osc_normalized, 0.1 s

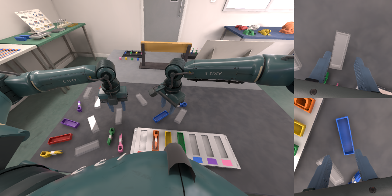R 438 -6 71, -1 0 -100, 65 76 -1, 44. L 388 226 64, 0 -1 -100, 33 -95 1, 44. Base. Head 13 46. Camera 108 18 468, 68 16 -72, 22 -97 0

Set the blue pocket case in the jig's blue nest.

[-0.022, 0.045, -0.028, 0.000, 0.000, 0.000, 0.21, -0.002, 0.005, -0.008, 0.000, 0.000, 0.000, 0.19, 0.000, 0.000, 0.000, 0.000, 0.000]
